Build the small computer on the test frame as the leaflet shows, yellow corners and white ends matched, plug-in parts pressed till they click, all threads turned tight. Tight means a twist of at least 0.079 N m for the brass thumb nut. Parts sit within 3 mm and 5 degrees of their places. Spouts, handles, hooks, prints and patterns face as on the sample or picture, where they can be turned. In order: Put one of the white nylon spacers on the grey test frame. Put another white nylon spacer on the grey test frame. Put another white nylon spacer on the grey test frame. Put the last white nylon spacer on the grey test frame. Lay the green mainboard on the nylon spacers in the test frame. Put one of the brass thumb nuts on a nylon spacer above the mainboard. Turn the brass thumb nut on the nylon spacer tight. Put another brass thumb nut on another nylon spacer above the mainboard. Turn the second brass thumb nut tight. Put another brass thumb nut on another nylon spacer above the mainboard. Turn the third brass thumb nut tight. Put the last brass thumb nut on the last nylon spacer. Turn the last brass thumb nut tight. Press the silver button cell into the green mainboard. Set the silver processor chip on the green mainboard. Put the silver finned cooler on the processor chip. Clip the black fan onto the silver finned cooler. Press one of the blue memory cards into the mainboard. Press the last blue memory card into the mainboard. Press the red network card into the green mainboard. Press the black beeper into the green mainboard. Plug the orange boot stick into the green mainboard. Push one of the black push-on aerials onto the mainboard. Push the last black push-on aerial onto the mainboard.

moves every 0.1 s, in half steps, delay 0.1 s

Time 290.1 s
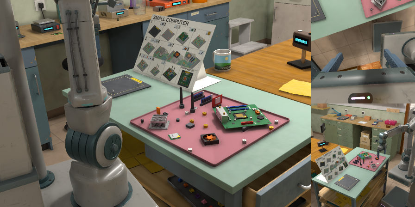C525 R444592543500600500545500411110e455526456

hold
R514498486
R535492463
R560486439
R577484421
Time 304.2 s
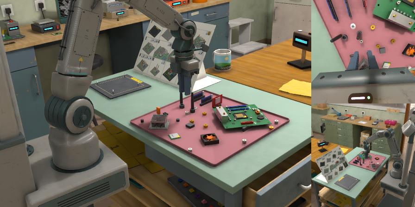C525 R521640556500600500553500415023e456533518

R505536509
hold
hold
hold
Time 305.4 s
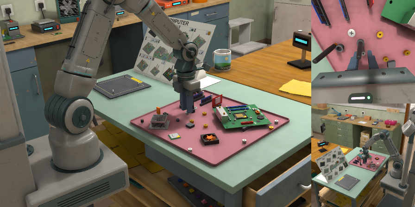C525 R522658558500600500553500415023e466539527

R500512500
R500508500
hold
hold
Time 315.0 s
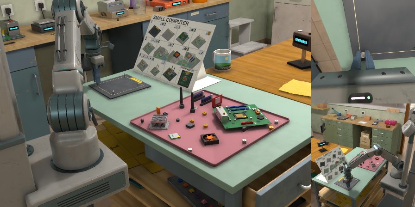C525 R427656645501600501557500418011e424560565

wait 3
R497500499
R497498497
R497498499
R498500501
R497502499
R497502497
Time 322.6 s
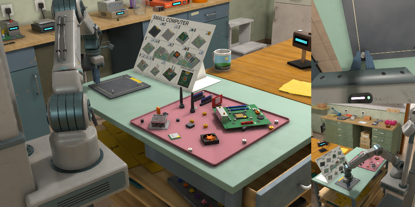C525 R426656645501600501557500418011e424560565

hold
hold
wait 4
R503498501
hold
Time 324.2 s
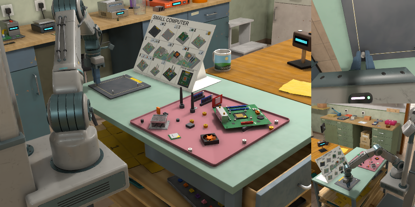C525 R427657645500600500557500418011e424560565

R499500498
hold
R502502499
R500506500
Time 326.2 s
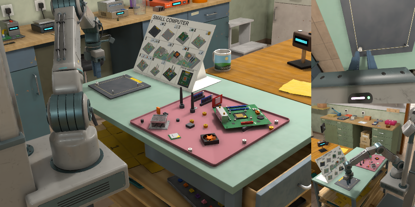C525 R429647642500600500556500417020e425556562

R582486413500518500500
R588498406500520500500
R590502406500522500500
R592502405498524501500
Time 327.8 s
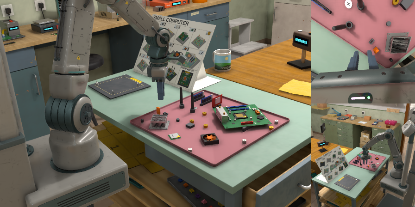C525 R502647565500600501483501401023e447532523

R590504406497530499500
R592502405499530498500
R592502405499528498500
R590502406500528500500
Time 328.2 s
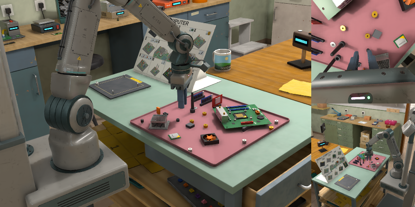C525 R520647545501600500463500407023e454534522

R590504406500526500500
R590504406500526500500
R592504403499524498500
R592504405499522498500
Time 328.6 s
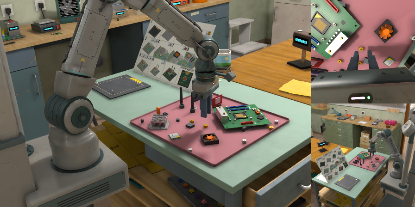C525 R539648526500600500446500416023e466537521

R588504406499520498500
R585508410500518500500
R573518423500514500500
R554532445500510500500
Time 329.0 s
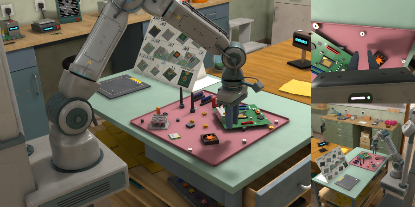C525 R556649507500600500435500424023e480544519

R531532469499506498500
R512518487
hold
hold
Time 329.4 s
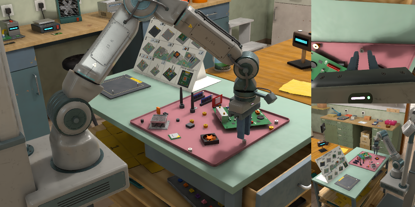C525 R562654501501600500432500427023e489549517

hold
R503502503
R506502504500502500500
R505502502
hold
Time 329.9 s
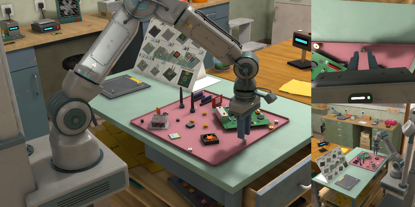C525 R563654501501600500432501427023e489550517

hold
hold
R500514500
R500524500
R500528500501500502500
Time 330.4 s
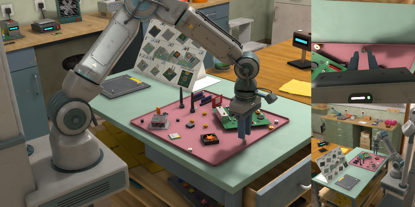C525 R563655501501600500431501427023e490550517

R500520500
R500512500e505508509
R500508500
hold
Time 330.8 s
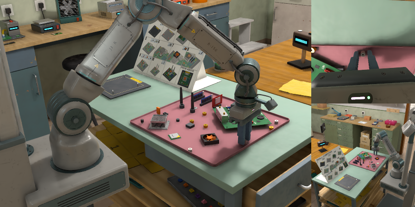C525 R563660501500600500431500427023e492552518

hold
R500498500500500500477
hold
hold
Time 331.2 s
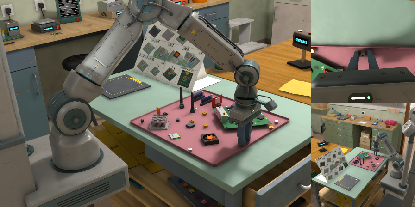C525 R563660501500600500431500427020e492553518

R500500500
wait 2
R497470503
R489442511
R470432528
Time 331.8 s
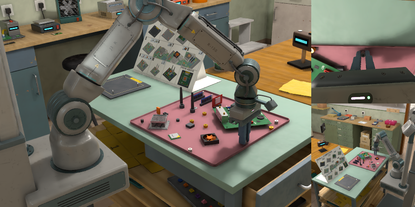C525 R563659501500600500431500427011e491552518

R450446549
R428468570
R412486585
R406496591
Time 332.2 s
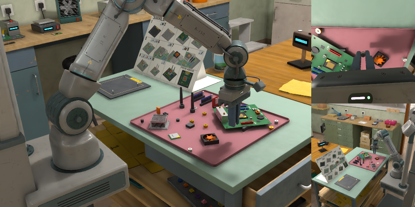C525 R554647511501600500431501427011e479543520

R404498592
R404500592
R404500592
R404500592
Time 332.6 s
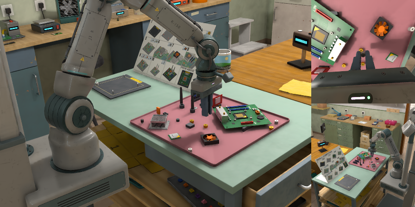C525 R534647530501600500431500427011e463537522

R406500591
R406500591
R406500591
R404500592
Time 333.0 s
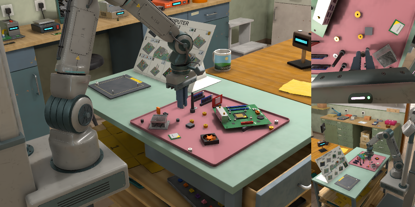C525 R515647549501600500431500427011e451533523

R404500592
R404500592
R404498592
R404500592500502500500
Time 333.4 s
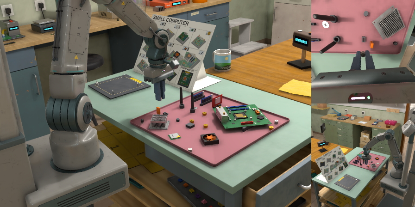C525 R496647568500600500431500427011e443532525

R404500592e461510532
R404500592e460512536
R406500591503500501500e463514538
R406500591e466518539
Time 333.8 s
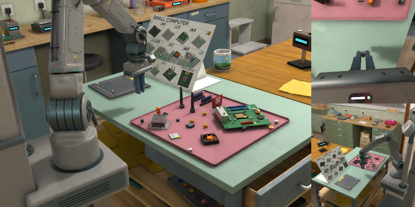C525 R476647587501600500431500428011e435534531

R406502591
R408504589
R415510581
R436524563
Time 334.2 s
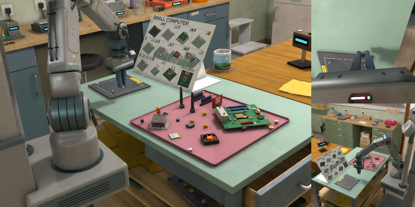C525 R457647606500600500431501428011e428538539

R458534542
R481524518
R495508504
hold
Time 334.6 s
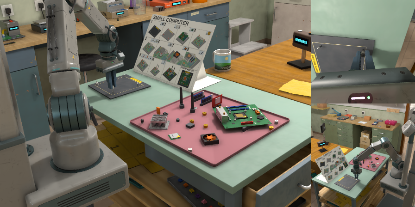C525 R447652615500600500431501428011e424543547

R502500499
hold
R502504499
R502508499
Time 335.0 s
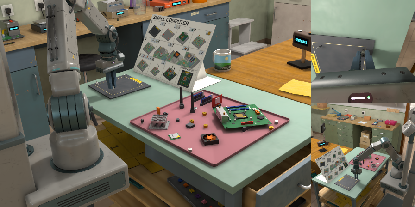C525 R447652615500600501431501428011e424543547

R502510499
R500510500
R500510500
R500512500
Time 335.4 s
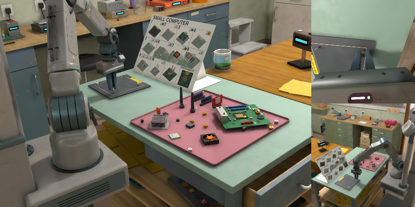C525 R447654615500600501431501428011e424544548

R499510498
R501506497
R502504499
R503502501
R501502502
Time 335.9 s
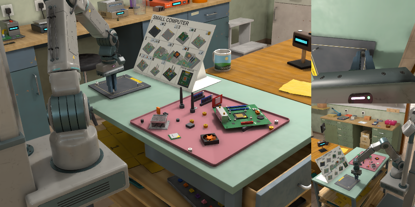C525 R447656615500600501431501428011e424545548

R498502501
R499502498
R503500497
R503500501
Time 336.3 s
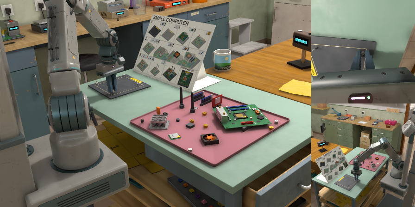C525 R447657615500600501431501428011e424545549

R501500502
hold
R499502498
R501506497
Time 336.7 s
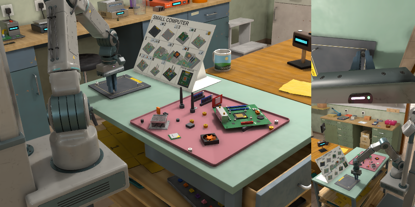C525 R447657615500600501431501428011e424545549

R499510498
R500512500
R502510499
R502506499
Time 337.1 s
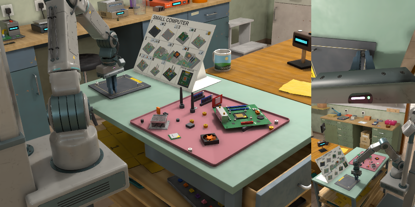C525 R447658615500600501431501428011e424545550

hold
hold
R500502500500500500510
R500502500500500500507
hold
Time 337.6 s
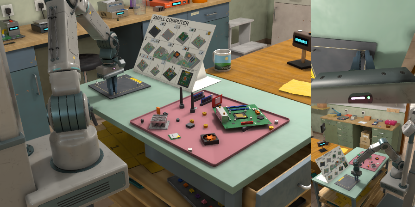C525 R447659615500600501431501428017e424546550

hold
R502482499
R501450497
R512430487
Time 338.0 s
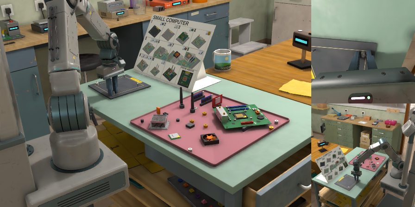C525 R448658615500600501431501428018e424545550

R528432468
R554454445498498501500
R578474423498496501500
R591490408500496500500
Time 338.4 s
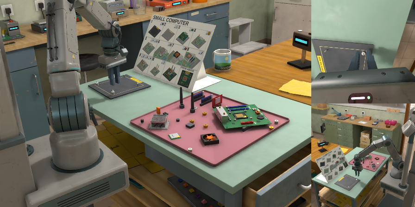C525 R453646609500600501431501427018e427539540

R596496404500494500500
R599500405500494500500
R600502408497494499500
R603502411499494498500
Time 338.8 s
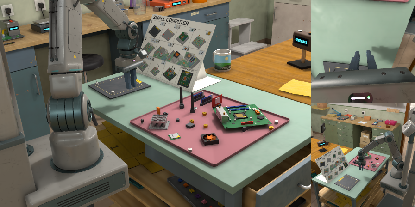C525 R472645590500600501434501425018e435534530

R607500414500494500500
R612500419500494500500
R612500423497492499500
R613500425497492499500e540510510
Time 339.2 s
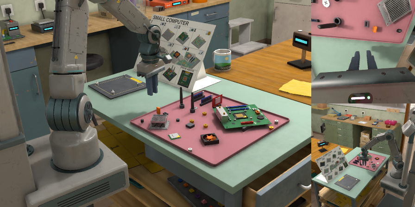C525 R494645572500600501437501422018e443532525

R616500428500494500500
R620502433500494500500
R622502439499492498500
R624502442499492498500
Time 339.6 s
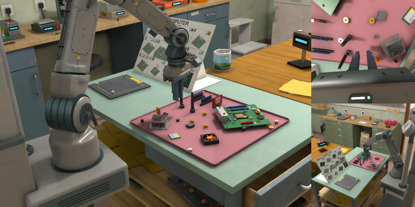C525 R518645557500600501441500419018e453535527

R624500444500492500500
R626500448500494500500
R627502452499494498500
R627502458499494498500
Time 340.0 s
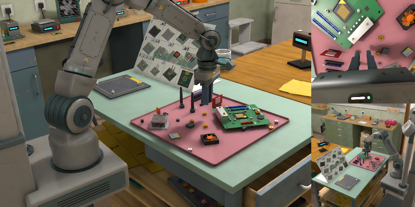C525 R543645546500600500446500416018e469542530

R629502464500494500500
R633502467500494500500
R634502468499494498500
R628508471501494497500
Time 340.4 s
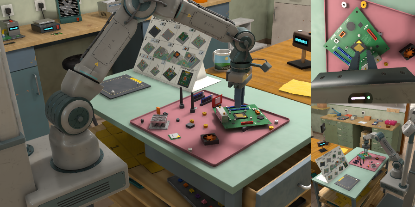C525 R570645537499600500449499414018e488555530

R619518476
R595532479
R560548490499498498500
R528542496
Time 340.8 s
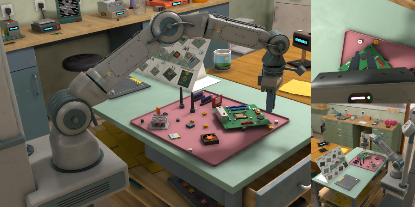C525 R594649531500600500452500412018e507574525

R511524500
hold
hold
hold
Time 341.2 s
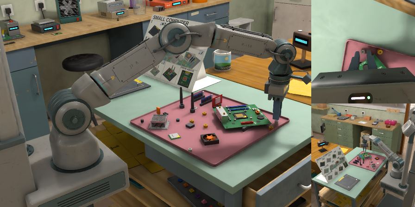C525 R597655531500600499452500412018e511580524

hold
R500512500
R500522500
R500526500
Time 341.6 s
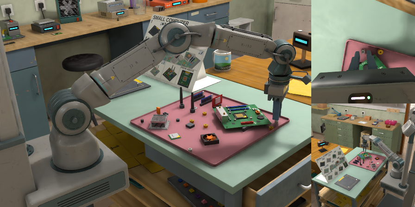C525 R597656531501600499452500412018e511580524

R500518500
R500512500
R500508500
R500504500
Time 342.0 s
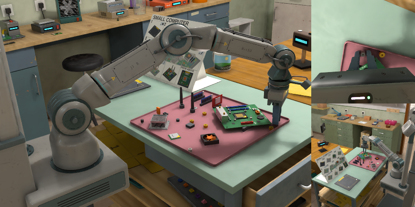C525 R597660531501600499452500412018e512581524

R500502500
R500500500500500500482
R500500500
hold
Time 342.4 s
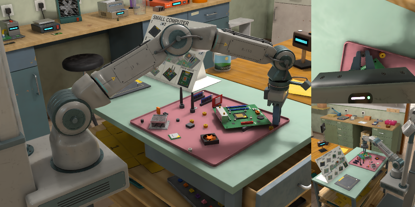C525 R597660531501600499452500412011e512581524

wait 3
R497468503
R490438508
R472426523
R451442540
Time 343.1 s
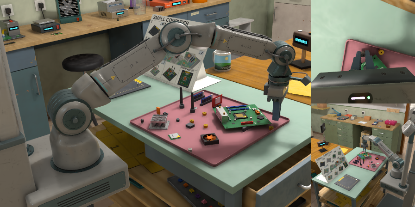C525 R597654532501600499452500412011e510579524

R427462560500498500500e437436541
R408480574e424434548
R398496582e422440547
R399500583e424448542
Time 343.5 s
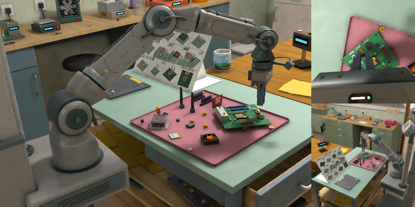C525 R583646543501600500453500412011e498566532

R399502583501498502500
R397500584
R397500584
R397500584498498501500
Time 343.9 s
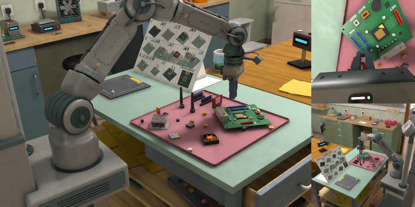C525 R562646560501600500454501411011e483556539

R397502584498496501500
R396502582
R398500582
R399500583500498500500
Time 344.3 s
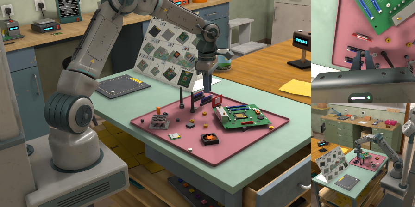C525 R541646578501600499456500410011e469550544

R399502583
R397502584
R397500584501498502500
R397502584e445504525
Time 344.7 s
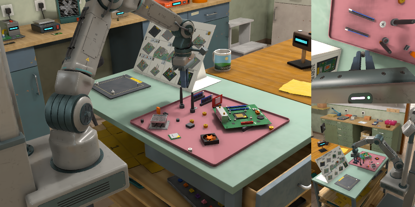C525 R521646595501600499456500410011e457548548

R399502583501498502500
R397502584500498500500
R399500583502498499500
R398502582502498499500
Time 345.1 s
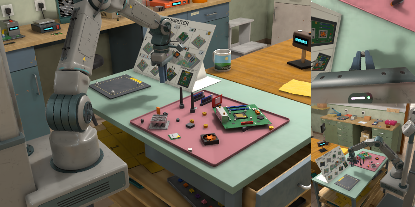C525 R500647612501600499458500409011e446550554

R402506580
R408512574500498500500
R431524556
R456532536
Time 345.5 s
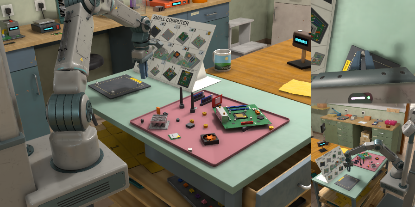C525 R480648629501600500459500409011e438554560

R480526516
hold
R500500500
hold
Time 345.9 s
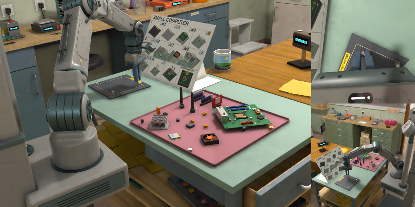C525 R473653634501600500459500409011e435558563

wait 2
R500500500
R500506500
R500510500
R500510500
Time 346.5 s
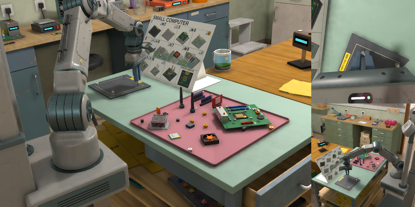C525 R474653634501600500459500409011e436558563

R500508500
R500508500
R499508498
R499508498
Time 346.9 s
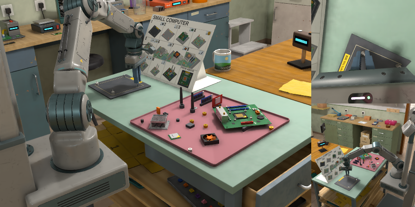C525 R474655634501600500459500409011e436559564

R499506498
R503504501
R501500502
R498502501
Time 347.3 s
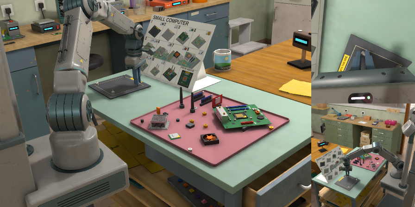C525 R474656634501600500459500409011e436559564

hold
R501500497
R502500499
R501500502
